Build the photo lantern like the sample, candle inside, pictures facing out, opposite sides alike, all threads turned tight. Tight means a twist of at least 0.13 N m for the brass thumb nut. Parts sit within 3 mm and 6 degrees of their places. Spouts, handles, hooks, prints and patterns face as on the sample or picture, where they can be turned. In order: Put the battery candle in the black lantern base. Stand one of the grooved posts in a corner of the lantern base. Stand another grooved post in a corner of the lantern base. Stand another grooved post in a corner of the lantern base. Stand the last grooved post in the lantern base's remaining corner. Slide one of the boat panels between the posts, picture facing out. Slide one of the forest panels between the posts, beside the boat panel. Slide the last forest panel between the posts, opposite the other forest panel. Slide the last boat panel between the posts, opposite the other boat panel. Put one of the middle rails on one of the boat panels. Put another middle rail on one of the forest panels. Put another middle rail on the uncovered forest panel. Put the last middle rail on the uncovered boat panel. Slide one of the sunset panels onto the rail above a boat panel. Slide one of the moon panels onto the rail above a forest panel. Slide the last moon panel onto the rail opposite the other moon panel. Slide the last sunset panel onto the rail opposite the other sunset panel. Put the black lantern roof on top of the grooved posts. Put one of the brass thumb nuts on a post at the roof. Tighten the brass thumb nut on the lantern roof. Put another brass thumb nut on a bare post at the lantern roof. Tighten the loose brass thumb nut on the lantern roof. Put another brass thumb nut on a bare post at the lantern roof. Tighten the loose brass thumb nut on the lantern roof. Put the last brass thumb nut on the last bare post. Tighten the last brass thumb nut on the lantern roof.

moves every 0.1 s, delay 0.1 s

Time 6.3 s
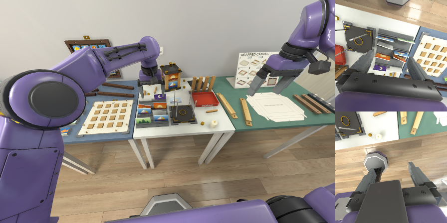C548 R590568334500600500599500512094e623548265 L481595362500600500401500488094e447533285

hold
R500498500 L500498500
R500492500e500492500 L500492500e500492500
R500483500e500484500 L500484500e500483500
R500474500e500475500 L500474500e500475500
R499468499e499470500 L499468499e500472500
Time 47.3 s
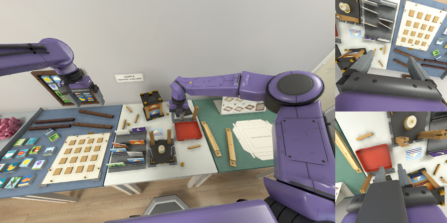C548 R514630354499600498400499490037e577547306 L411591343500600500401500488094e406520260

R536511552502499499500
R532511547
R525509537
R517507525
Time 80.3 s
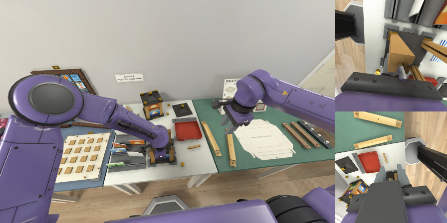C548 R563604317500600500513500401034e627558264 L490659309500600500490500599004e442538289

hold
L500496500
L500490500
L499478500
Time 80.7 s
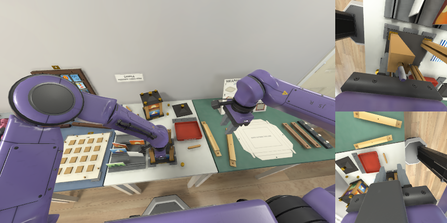C548 R563604317500600500513500401034e627558264 L490659309500600500490500599014e442538289

L497467500500500500503
L495454500e475478485
L493446500500501500500
L488444500
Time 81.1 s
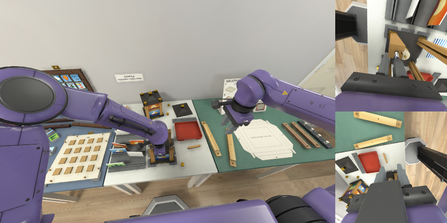C548 R563604317500600500513500401034e627558264 L490649309500600501490499599017e437533286

L482448500499502500500
L472460501499503500500
L463474502499505500500
L455496502499505501500e460502487
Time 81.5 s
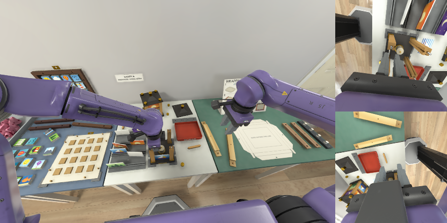C548 R563604317500600500513500401034e627558265 L484631309500600500492500600017e425525278

L452515502500505501500e463510494
L455533502500505500500e471516502
L459543502500505500500e478519508
L465546501500504500500e485520511
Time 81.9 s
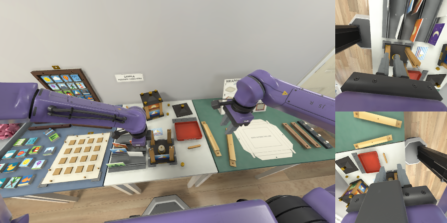C548 R563604317500600500513500401034e627558265 L469633310500600500498500600017e413527275

L471542501500503501500e489520511
L479532501e493515509
L485522501500502500500e496511506
Le498505503
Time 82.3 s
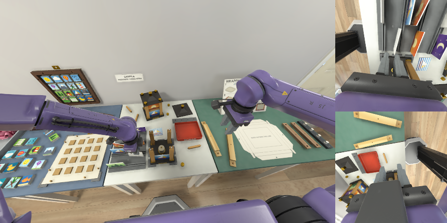C548 R563604317500600500513500401034e627558264 L458648310500600500502500600017e408534278

hold
L500501500
hold
hold
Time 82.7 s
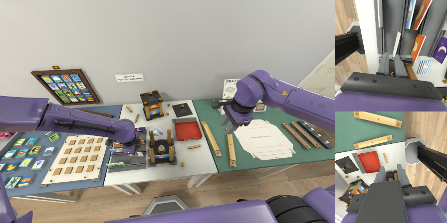C548 R563604317500600500513500401034e627558264 L457651310500600500503500600017e407535279

hold
L497502501
L494505504
L489510507
L486515509
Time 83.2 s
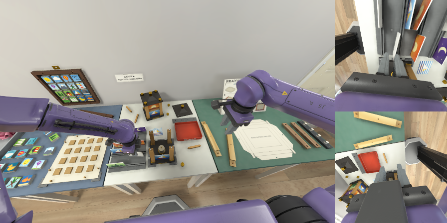C548 R563604317500600500513500401034e627558265 L456652311500600500503500600017e407536279

L486519509
L489520507500499500500
L494519504
L497516502
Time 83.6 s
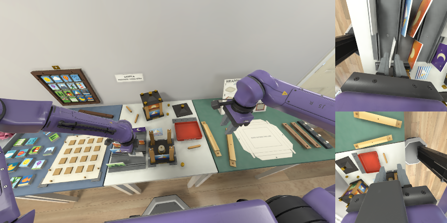C548 R563604317500600500513500401034e627558264 L452657314500600500503500600017e406540281

L500511500
L500507500
hold
hold
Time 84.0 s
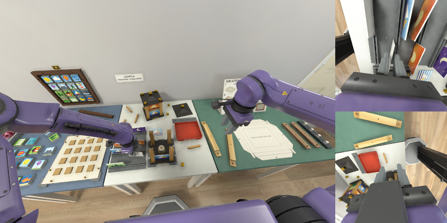C548 R563604317500600500513500401034e627558264 L451662314500600500502500600017e407542284

hold
L500500500500500500483
hold
hold
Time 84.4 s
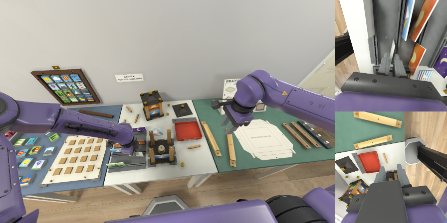C548 R563604317500600500513500401034e627558264 L451662314500600500502500600002e407542284

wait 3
L500496500e497499498
L500489500e495496495
L502476500500502500500e493489489
L506464501500505500500e492483484
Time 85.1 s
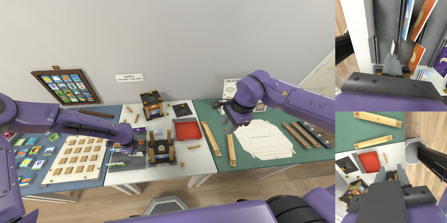C548 R563604317500600500513500401034e627558264 L451661314500600500502500600002e406542283

L512450502500509500500e493479480
L517440503500513500500e493478478
L523433505500518500500e496478479
L528432505500522500500e500481483
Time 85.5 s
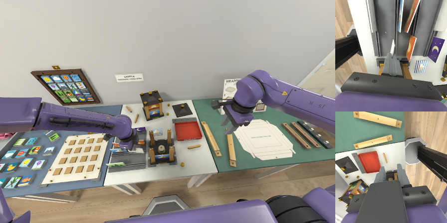C548 R563604317500600500513500401034e627558264 L454646315500600500511500599002e404535277

L535438506500528500500e507487493
L543447508500533500500e514493503
L553461510499541500500e524502517
L561474512499547500500e532509527
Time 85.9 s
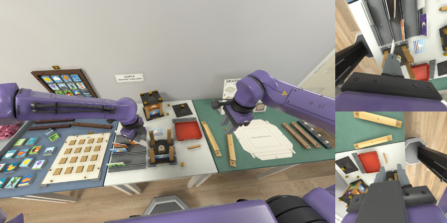C548 R563604317500600500513500401034e627558265 L465625317500600501540499592002e405530273

L567486513499552500500e539516533
L568493514500553499500e542521534
L564499513500550499500e542524531
L556503511501544499500e538524526
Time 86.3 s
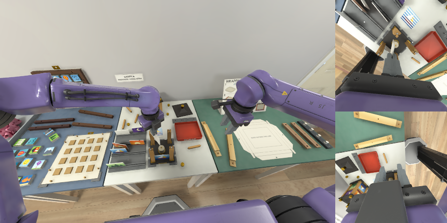C548 R563604317500600500513500401034e627558264 L486618321499600499584501555002e417534283

L541507507501532499500
L527510505501521499500
L513510503500511499500
L505509501
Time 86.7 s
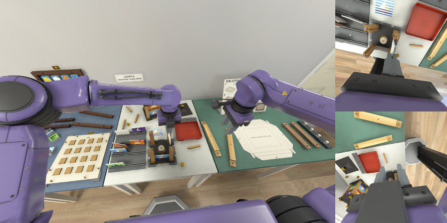C548 R563604317500600500513500401034e627558264 L502619324500600499599501515002e428541290

hold
L500503500
hold
hold
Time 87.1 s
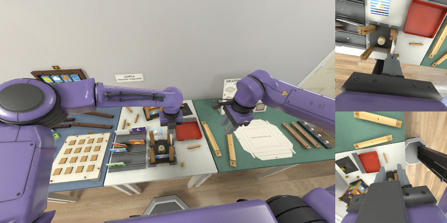C548 R563604317500600500513500401034e627558264 L503621325500600499599500510002e430543292

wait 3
L500501499
L500503499
L500505498
L500507499
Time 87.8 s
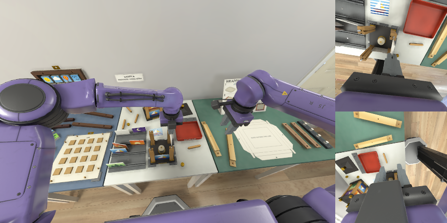C548 R563604317500600500513500401034e627558264 L503622325500600499599500510002e430543292

L499507499
L499507500
L499507500
L500505500
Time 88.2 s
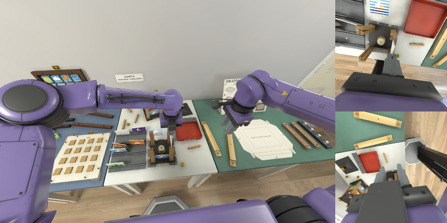C548 R563604317500600500513500401034e627558264 L503624324500600499599500510002e430544292

L500503499
hold
hold
L500500500
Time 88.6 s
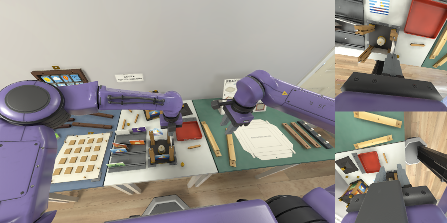C548 R563604317500600500513500401034e627558264 L503626324500600499599500510002e430544292

hold
L500503500
L500508500
L500518500
L500529500
L500537500e504519508
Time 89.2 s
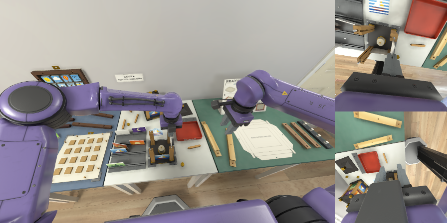C548 R563604317500600500513500401034e627558265 L503628324500600499599500510002e431546293

L499541500e504522509
L500542500e505524509
L500543500501500500500e506523508
L500541500
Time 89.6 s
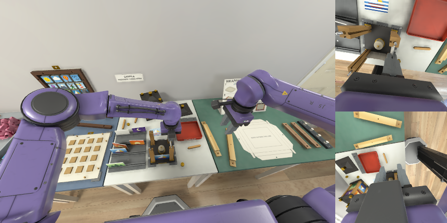C548 R563604317500600500513500401034e627558264 L503641324500600499599500511002e432552296

L500538500
L500531500
L500523499
L500515500
